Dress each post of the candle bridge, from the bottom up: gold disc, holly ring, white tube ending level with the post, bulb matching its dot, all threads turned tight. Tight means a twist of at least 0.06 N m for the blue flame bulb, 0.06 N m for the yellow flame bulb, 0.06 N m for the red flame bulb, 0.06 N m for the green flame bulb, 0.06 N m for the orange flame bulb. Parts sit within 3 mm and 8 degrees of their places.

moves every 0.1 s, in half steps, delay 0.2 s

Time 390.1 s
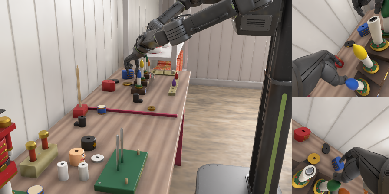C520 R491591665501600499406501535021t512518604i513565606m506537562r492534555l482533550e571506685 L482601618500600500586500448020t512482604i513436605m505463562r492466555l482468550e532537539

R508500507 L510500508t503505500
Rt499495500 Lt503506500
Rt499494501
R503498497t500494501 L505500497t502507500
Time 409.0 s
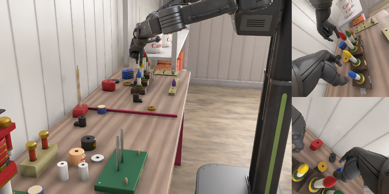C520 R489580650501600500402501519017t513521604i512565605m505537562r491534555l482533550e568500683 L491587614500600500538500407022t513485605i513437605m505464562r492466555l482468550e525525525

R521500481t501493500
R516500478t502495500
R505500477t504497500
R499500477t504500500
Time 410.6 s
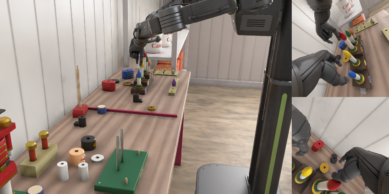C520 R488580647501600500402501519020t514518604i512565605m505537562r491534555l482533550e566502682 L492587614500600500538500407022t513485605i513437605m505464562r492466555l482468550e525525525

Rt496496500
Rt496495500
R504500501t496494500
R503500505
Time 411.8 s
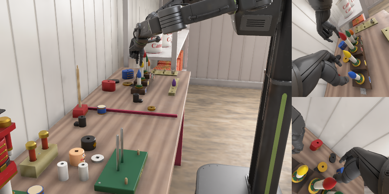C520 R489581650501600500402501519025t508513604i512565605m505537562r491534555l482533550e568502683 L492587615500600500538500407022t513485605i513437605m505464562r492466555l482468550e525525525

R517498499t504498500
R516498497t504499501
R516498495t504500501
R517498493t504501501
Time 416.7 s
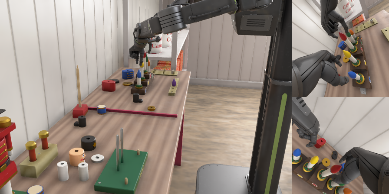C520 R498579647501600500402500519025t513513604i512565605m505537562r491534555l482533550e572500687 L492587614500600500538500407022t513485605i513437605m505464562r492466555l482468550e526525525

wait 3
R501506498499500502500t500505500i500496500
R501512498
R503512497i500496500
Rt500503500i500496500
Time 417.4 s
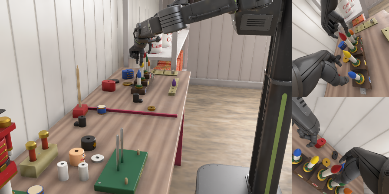C520 R498580647500600500402500519021t513516604i512562605m505537562r491534555l482533550e572501687 L492587614500600500538500407022t513485605i513437605m505464562r492466555l482468550e526525525

Rt500503500i500496500
Rt500503500i500496500
Rt500503500i500496500
Rt500503500i500496500
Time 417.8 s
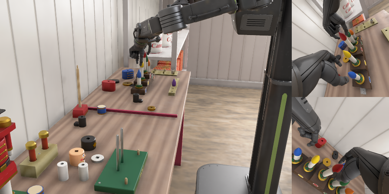C520 R498581647500600500402500519015t513520604i513558605m505537562r491534555l482533550e572502687 L492587614500600500538500407022t513485605i513437605m505464562r492466555l482468550e526525525

Rt500503500i500496500
R501498498500502500500t499503500i500495500
R501498498500506500500t500503500i500501500
R503498499500514500500t500503500i500501500
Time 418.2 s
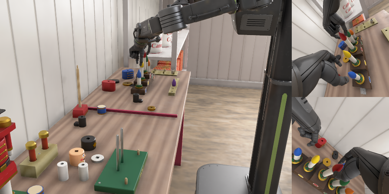C520 R498581647500600500402500519010t513523604i513555606m505537562r491534555l482533550e572502687 L492587614500600500538500407022t513485605i513437605m505464562r492466555l482468550e526525525

R503498499500526500500i501494499
R503498499500538500500t501510497i502486496m500500498r500500498l500501499e476504484
R501498498500548500500t501512496i502484495m500500497l501500498
R501498496500556500500t501513496i502484495r500500497
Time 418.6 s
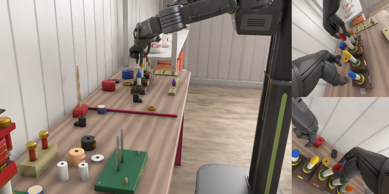C520 R498580647500600500404500528009t513524604i513555606m505537562r491534555l482533550e572502686 L492587614500600500538500407022t513485605i513437605m505464562r492466555l482468550e526525525

R503498497500558500500t502513496m500500497l501500498
R503498497502556501500t503514496r500500498l501500498
R505498497502552501500t504515495i502483494m500500497r500500498e466504468
R505498497500546500500t505518494i503481493r500500498l500500498
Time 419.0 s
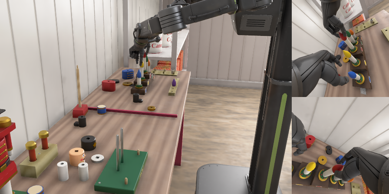C520 R498581647500600499419500558007t511525604i513553605m505537558r492534552l483533547e566504682 L491587614500600500538500407022t513485605i513437605m505464562r492466555l482468550e525525525

R503498497500532500500t505520492i504478491m500500497r500500498l500500498
Rt506522491i505476489r500500498e484494484
Rt506525489i505474487m500500498r500501498l500501498
Rt507525489m500500498r500501498
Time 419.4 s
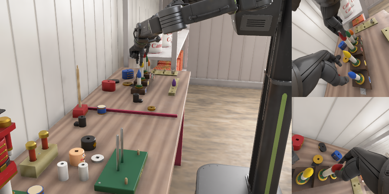C520 R498581647500600500433500574005t511527603i513552605m505537555r492534550l482533545e563504678 L492587615500600500538500407022t513485605i513437605m505464562r492466555l482468550e525525525

Rm500501498
Rr500501499l500501499
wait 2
Rt504513496i502486495
Rt500500499i500499500
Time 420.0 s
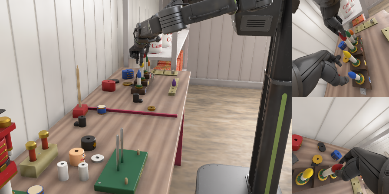C520 R498580647500600500434500575006t510527603i513552605m505538553r492535548l482535543e563503678 L492587615500600500538500407022t513485605i513437605m505464562r492466555l482468550e525525525

Rt500499500i500501500r500499500
Rt500499500i500501500
Rt501498500i500501499
Rt501498500i500502500
Rt501491501i500508500m500498503r500500502l500499501
Rt501490501i500512500m500500505r500501504l500499504
Rt502492501i500508500m500500506r500500504
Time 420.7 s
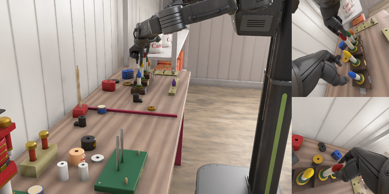C520 R498581647500600500433500574011t510523603i513556605m505538553r492534548l482535543e562503678 L492587614500600500538500407022t513485605i513437605m505464562r492466555l482468550e525525524

Ri500503500m500500505
Rm500500504r500500502l501499504
Rm500500503r500500502
Rm500500502
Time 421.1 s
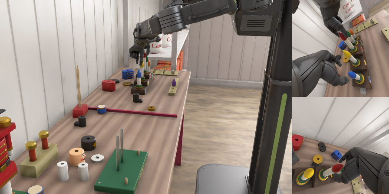C520 R498581647500600500433500574024t512514605i513565605m505537560r492534552l482534547e562503678 L492587614500600500538500407022t513485605i513437605m505464562r492466555l482468550e525525525

Rr500500502l500500501
R501498498500492500500
R501498498500478500500
R501498498500458500500r500499501
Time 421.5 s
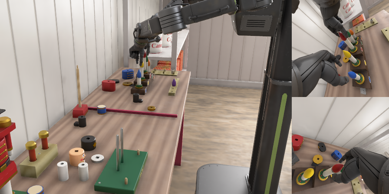C520 R498581647500600500433500574024t512514605i513565605m505537562r492534554l482533550e562503678 L492587614500600500538500407022t513485605i513437605m505464562r492466555l482468550e525525525

R503498499500436500500
R503498499500422500500e539490536
R504498499499418502500
R500498500499430502500
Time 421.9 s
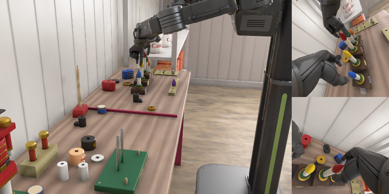C520 R498581647500600500414500551024t512514605i513565605m505537562r492534556l482533550e567502682 L492587614500600500538500407022t513485605i513437605m505464562r492466555l482468550e525525525

R491500501499452502500
R483500501499474502500
R479500501
R483500501
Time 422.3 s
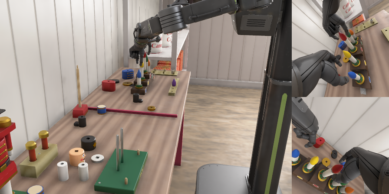C520 R497581647500600500402500521024t512514605i513565605m505537562r492533556l482533550e571501686 L492587615500600500538500407022t513485605i513437605m505464562r492466555l482468550e526525525

hold
R496498499500500500500
Rt500505500
hold
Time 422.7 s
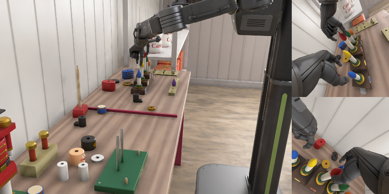C520 R495581647500600500402500519028t512510605i513565605m505537562r492533556l482533550e570501685 L492587614500600500538500407022t513485605i513437605m505464562r492466555l482468550e526525525

Rt501506499
Rt501507499
R499498496t501508499e492496493
R497498491t501509499e489492490
R494498487t501509499e483498486
R489500488t501510499
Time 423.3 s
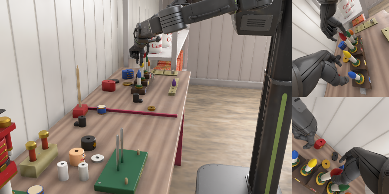C520 R494581647500600499402500519028t512510604i513565605m505537562r492533556l482533550e570500684 L492587614500600500538500407022t513485605i513437605m505464562r492466555l482468550e526525525

R487500489
R485500493t500510500
R487498496t499510500
R485498499
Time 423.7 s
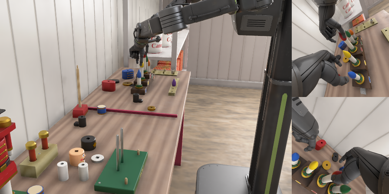C520 R493581645500600499402500519026t514512604i513565605m505537562r492533556l482533550e568500683 L492587614500600500538500407022t513485605i513437605m505464562r492466555l482468550e525525525

R484498503t497510499
R488500505
R490498505t497501499
R492498506t498497500
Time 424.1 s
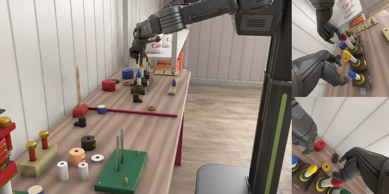C520 R490581645500600499402500519017t514521604i513565605m505537562r492533556l482533550e566501682 L491587614500600500538500407022t513485605i513437605m505464562r492466555l482468550e525525525

R491498508t499495500
R492498510t500493501
R496500511t500493501
R500500513t500494500
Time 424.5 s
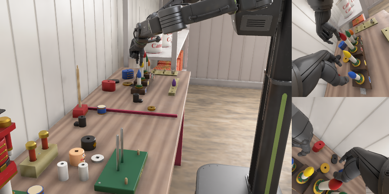C520 R488581646500600499402500519019t512519604i513565605m505537562r492533556l482533550e566501681 L492587614500600500538500407022t513485605i513437605m505464562r492466555l482468550e525525525

R504500514t499495500
R508498515t498495500
R512498514t496495500
R503498497t495494500
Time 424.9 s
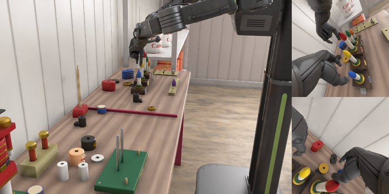C520 R487581648500600500402500519022t516516604i513565605m505537562r492533556l482533550e566501682 L491587614500600500538500407022t513485605i513437605m505464562r492466555l482468550e525525524

Rt494493500
hold
Rt499493500
Rt500493500
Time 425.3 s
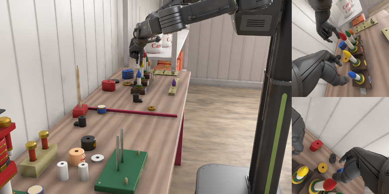C520 R487580649500600500402500519022t510516604i513565605m505537562r492533556l482533550e566501682 L492587615500600500538500407022t513485605i513437605m505464562r492466555l482468550e525525525

Rt501493500
R505500497t502493500
R508502501t503493500
R511502506t504493500
R513502506
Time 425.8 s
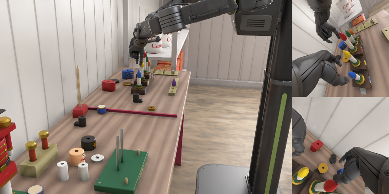C520 R487581649500600500402500519023t510515604i513565605m505537562r492533556l482533550e567501682 L491587615500600500538500407022t513485605i513437605m505464562r492466555l482468550e525525525

R517502507t503492500
R519502506
R522502505502500501500t500490500
R523502501t499489500
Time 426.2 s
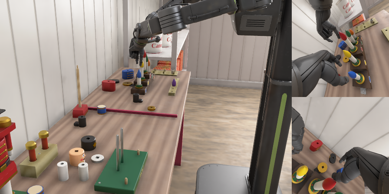C520 R488580650500600500402500519021t514517604i513565605m505537562r492533556l482533550e567501683 L491587614500600500538500407022t513485605i513437605m505464562r492466555l482468550e525525524

R523502495t500488501
R521500492
R520500490t503491501
R516498488
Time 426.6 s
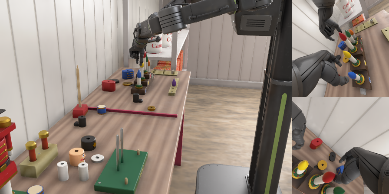C520 R491581651500600500402500519027t510512604i513565605m505537562r492533556l482533550e569501684 L492587615500600500538500407022t513485605i513437605m505464562r492466555l482468550e525525525

R514500488t505499500
R513498487t504502500
R511498487t502505500
R507498483t501505500
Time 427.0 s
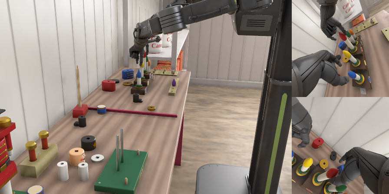C520 R494581649500600500402500519032t514506605i513565605m505537562r492533556l482533550e571501685 L492587614500600500538500407022t513485605i513437605m505464562r492466555l482468550e526525525

R504498482t501506500
R499498483t500506499
R497498484t500507499
R496498486
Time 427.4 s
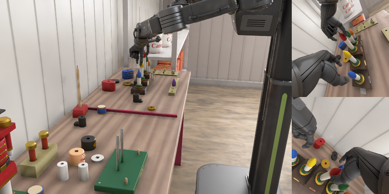C520 R494581647500600500402500519029t514509605i513565605m505537562r492533556l482533550e570502685 L492587614500600500538500407022t513485605i513437605m505464562r492466555l482468550e526525525

R495500490t499506500
R496500492t499506500e489498490
Rt499506500e492498493
hold
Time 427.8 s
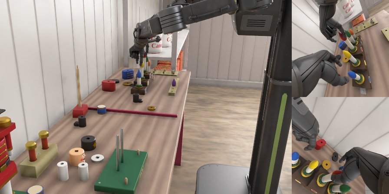C520 R494581645500600500402500519026t514512604i513565605m505537562r492533556l482533550e569502684 L492587614500600500538500407022t513485605i513437605m505464562r492466555l482468550e525525525

Rt498506499
hold
Rt498506499
hold
R507496492
R516492482t498507499
R524488491
R530486510t499502500
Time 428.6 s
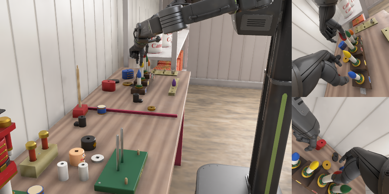C520 R494581645500600500402500519023t513515604i513565605m505537562r492533556l482533550e568501684 L492587614500600500538500407022t513485605i513437605m505464562r492466555l482468550e526525525

R527488519t500496501
Rt501495501
R508496507
hold
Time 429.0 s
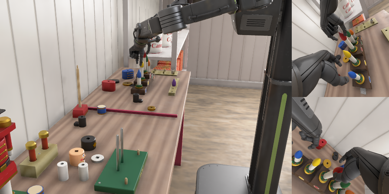C520 R498579646500600500402500519021t512517604i513565605m505537562r492533556l482533550e572500687 L492587614500600500538500407022t513485605i513437605m505464562r492466555l482468550e526525525

hold
hold
hold
hold
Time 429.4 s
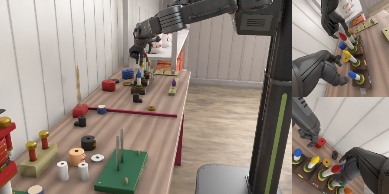C520 R498579646500600500402500519024t513515604i513565605m505537562r492533556l482533550e572500687 L492587614500600500538500407022t513485605i513437605m505464562r492466555l482468550e526525525

R501498496
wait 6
R502504501t500506500i500495500
R501508503
R501510503i500495500
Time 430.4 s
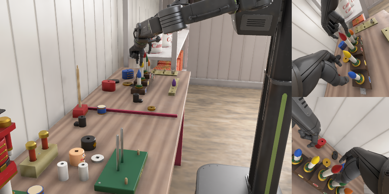C520 R498579646500600500402500519023t513515604i513565605m505537562r492533556l482533550e572500687 L492587614500600500538500407022t513485605i513437605m505464562r492466555l482468550e526525525

Rt500504500i500495500
Rt500504500i500495500
Rt500504500i500495500
Rt500504500i500495500
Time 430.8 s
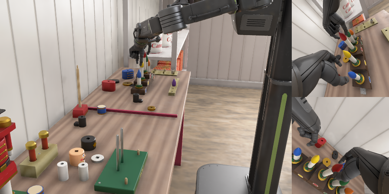C520 R498580647500600500402500519015t513521605i513559605m505537562r492533556l482533550e572501687 L492587614500600500538500407022t513485605i513437605m505464562r492466555l482468550e526525525

Rt500504500i500495500
Rt500505499i500495499
R501498498500502500500t501516495i502484494m500500498r500500498l500501499
R501498498500506500500t503526489i505475488m500500497l501500498
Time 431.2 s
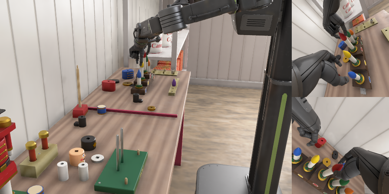C520 R498580647500600500402500519009t513524605i512554606m505537562r492533556l482533550e572501687 L492587614500600500538500407022t513485605i513437605m505464562r492466555l482468550e526525525

R501498498500514500500t503528487i505473487r500500497e492496493
R503498497500526500500t503529487i505473487m500500497l501500498
R503498499500538500500r500500498l500500498
R503498497500548500500t502521492i503480492m500500497r500500498l500500498
R503498499500554500500t502513496i501487496r500500498l500500498
